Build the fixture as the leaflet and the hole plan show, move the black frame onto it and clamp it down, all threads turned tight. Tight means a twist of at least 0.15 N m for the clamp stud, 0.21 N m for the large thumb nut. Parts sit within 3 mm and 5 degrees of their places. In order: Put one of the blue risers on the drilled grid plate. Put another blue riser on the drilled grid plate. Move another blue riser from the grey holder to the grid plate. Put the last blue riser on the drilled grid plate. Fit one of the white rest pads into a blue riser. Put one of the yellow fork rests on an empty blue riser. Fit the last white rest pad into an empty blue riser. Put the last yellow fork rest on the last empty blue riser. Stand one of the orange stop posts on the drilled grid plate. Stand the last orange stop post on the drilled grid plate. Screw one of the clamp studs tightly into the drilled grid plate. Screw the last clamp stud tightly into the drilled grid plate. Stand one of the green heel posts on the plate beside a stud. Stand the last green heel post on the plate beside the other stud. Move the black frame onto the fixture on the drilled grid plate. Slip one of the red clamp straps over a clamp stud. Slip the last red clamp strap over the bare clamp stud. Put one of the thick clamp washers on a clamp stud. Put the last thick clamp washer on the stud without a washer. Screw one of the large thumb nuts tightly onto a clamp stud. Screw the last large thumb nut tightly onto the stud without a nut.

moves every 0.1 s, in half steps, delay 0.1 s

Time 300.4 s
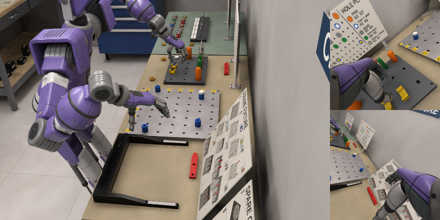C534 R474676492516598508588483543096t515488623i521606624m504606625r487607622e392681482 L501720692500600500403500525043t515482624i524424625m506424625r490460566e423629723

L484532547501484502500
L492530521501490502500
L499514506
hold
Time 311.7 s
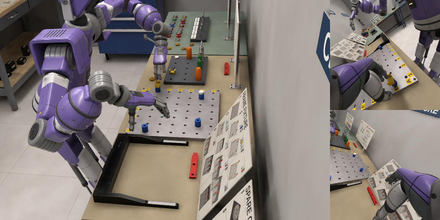C534 R474676492516598508588483543096t515488623i521606624m504606625r487607622e392681483 L479718649500600500506500600036t515479625i524428626m506428625r490460566e434646722

L528510600500476500500
L529510597502478499500
L528510600502478499500
L528510600500476500500
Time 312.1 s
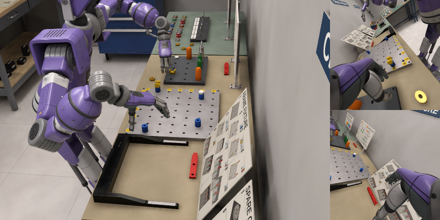C534 R474676492516598508588483543096t515488623i521606624m504606625r487607622e392681483 L485720671500600500488500599036t515479625i524428626m506428625r490460566e423648724

L527508598501476502500e484506500
L528508600503476501500e494506499
L528510595502478499500e502504499
L529510597502478499500e511500498
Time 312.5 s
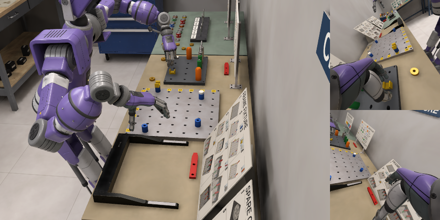C534 R474676492515598508588483543096t515488623i521606624m504606625r487607622e392681482 L491722693500600500470500596036t515479625i524428626m506428625r490460566e419649725

L527512598501478502500
L528508600502476499500
L528508600502476499500
L528508595502478499500
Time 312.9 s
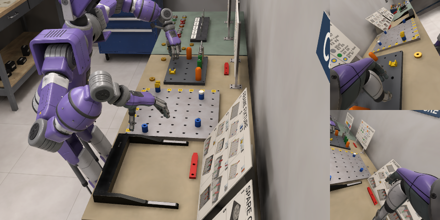C534 R474676492516598508588483543096t515488623i521606624m504606625r487607622e392681482 L497724714500600499454501589036t515479625i524428626m506428625r490460566e423648724

L524516577503482501500
L515530547503486501500
L506528522502490499500
L500514507
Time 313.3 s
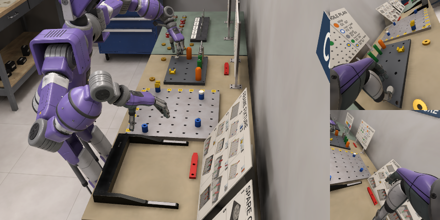C534 R474676492516598508588483543096t515488623i521606624m504606625r487607622e392681482 L502727731500600500442500582036t515479625i524428626m506428625r490460566e433648722

L499504503
hold
L502500499
hold
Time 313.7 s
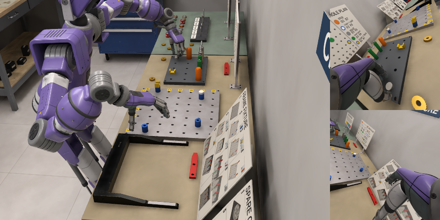C534 R474676492516598508588483543096t515488623i521606624m504606625r487607622e392681482 L502729732500600500441500581036t515479625i524428626m506428625r490460566e433649722

L500502500t500497500i500503500m500503500
L500516500t500494500i500506500m500505500
L502528499
L502522499t500495500i500506500m500505500
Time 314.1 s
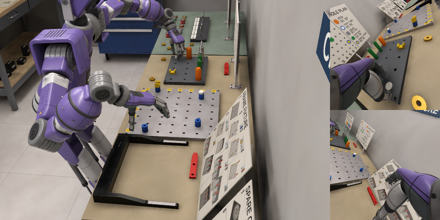C534 R474676492516598508588483543096t515488623i521606624m504606625r487607622e392681482 L502730732500600500441500581031t515477625i524430626m506430625r490460566e434649721

L500508500t500495500i500506500m500505500
Lt500495500i500506500m500505500
Lt500495500i500504500m500505500
Lt500500499i499501499m500505500
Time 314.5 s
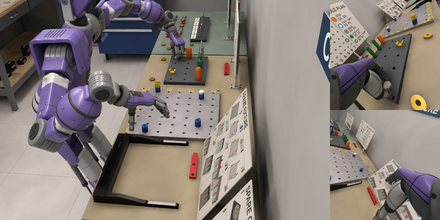C534 R474676492516598508588483543096t515488623i521606624m504606625r487607622e392681482 L502733732500600500441500581020t515472625i524437626m506436625r490460566e436650721

L500504500t500500499m500505500
Lt500495499i499504499m500501499
Lt501489498i499507499m500502499r500500499
Lt501484496i499509498m500503498r500500497
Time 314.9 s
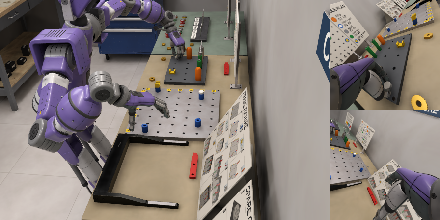C534 R474676492515598508588483543096t515488623i521606624m504606625r487607622e392681482 L502733731500600500441500581019t515473624i524437625m506440626r490460566e436650721

Lt501484496m500505498
L498496501r500500497
L498488501r500500497
L500472500
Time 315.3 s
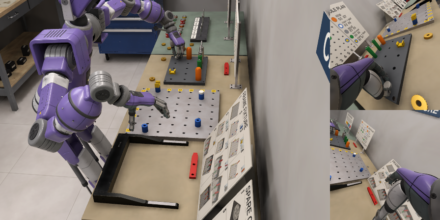C534 R474676492515598508588483543096t515488623i521606624m504606625r487607622e392681482 L502733732500600500441500581017t515470624i524438626m506439625r490460563e436650721

L501462497r500500497
L501460483
L504462465m499506497r500499497
L505476436
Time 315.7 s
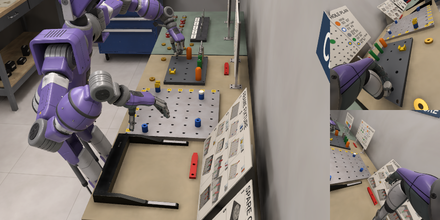C534 R474676492516598508588483543096t515488623i521606624m504606625r487607622e392681482 L502726730500600500441500581017t515470624i524438626m506439625r490460559e431648722

L509488408498500501500
L511496395m500505498r500499498
L510496393
L510496393
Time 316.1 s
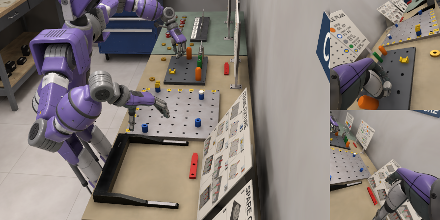C534 R474676492515598508588483543096t515488623i521606624m504606625r487607622e392681482 L504722712500600500441500581016t515470624i524438626m506440625r490458557e425648724

L511496395
L511496395
L511496392
L510496393
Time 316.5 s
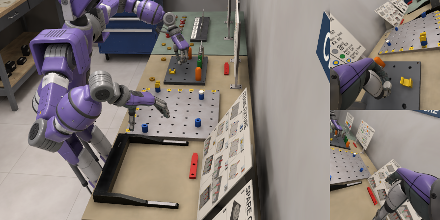C534 R474676492515599508588483543096t515488623i521606624m504606625r487607622e392681482 L507721689500600500441500581016t515470624i524438626m506439625r490458556e427647723

L511496395
L510496393
L509496396
L510496393
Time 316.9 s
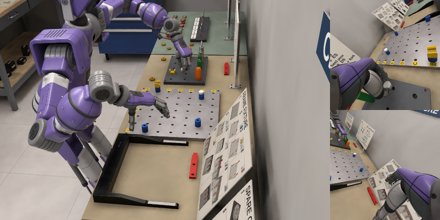C534 R474676492515599508588483543096t515488623i521606624m504606625r487607622e392681482 L509721666500600500441500581016t515470624i524438626m506439625r490458556e436647721

L511496395
L511496392
L511496395e571494454
L510496393
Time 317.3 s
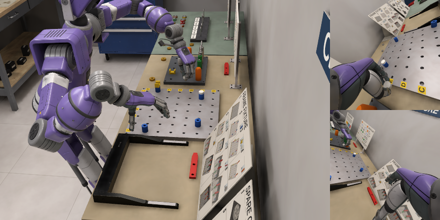C534 R474676492515599508588483543096t515488623i521606624m504606625r487607622e392681482 L512720643500600500441500581016t515470624i524438626m506439625r490458556e450647714

L511494395
L511498395
L511496395
L511496395e560502426
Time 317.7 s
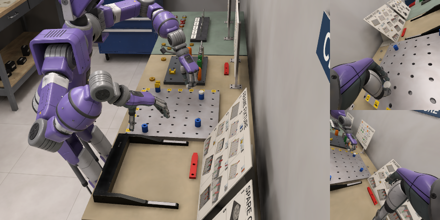C534 R474676492515599508588483543096t515488623i521606624m504606625r487607622e392681482 L514719620500600500441500581016t515470624i524438626m506439625r490458556e466647701

L511496395e556500419
L510496393e551504415
L508496394e544508412
L509496396e537508412
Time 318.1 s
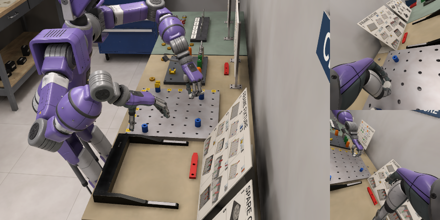C534 R474676492515599507588483543096t515488623i521606624m504606625r487607622e392681482 L517718596500600500441500581016t515470624i524438626m506439625r490458556e478648684

L512494397e532506407
L510496398e524506405
L510498402e516508408
L508512429e509514431
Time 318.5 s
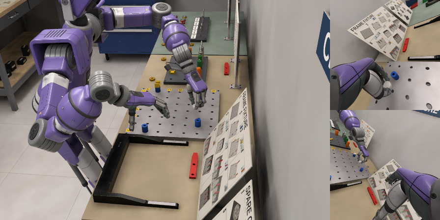C534 R474676492515599508588483543096t515488623i521606624m504606625r487607622e392681482 L519718574499600500441500581016t515470624i524438626m506439625r490458556e486649663

L504528460
L503520486
L501506497
L498502501
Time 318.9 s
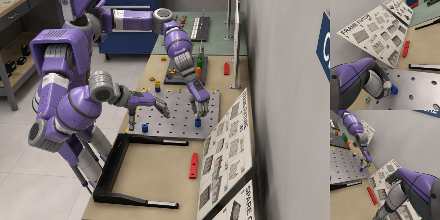C534 R474676492515598508588483543096t515488623i521606624m504606625r487607622e392681482 L520721563500600500441500581016t515470624i524438626m506439625r490458556e487652653

hold
L501502502
L500508500
L501516502
